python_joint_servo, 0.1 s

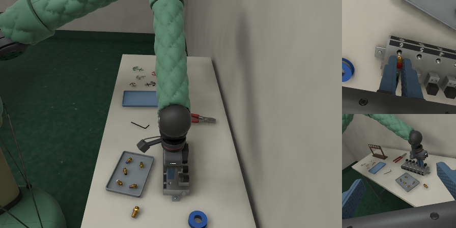R joints 47 23 -10 119 -74 82 -14, 648 -91 1227, -5 98 -19, 100 3 -9, 110. L joints -47 131 24 111 108 -54 85, 708 406 876, 0 0 -100, -71 70 0, 9. Torso joints 596. Camera 1085 -32 1563, -52 58 -62, 72 69 5
right.servo_j([0.824, 0.404, -0.168, 2.075, -1.296, 1.436, -0.246])
right.gripper.move(0.110)
left.servo_j([-0.813, 2.286, 0.421, 1.936, 1.889, -0.944, 1.488])
left.gripper.move(0.009)
torso.move(0.596)

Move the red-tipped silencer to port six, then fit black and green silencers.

left.servo_j([-0.818, 2.287, 0.420, 1.936, 1.885, -0.939, 1.490])
left.gripper.move(0.000)
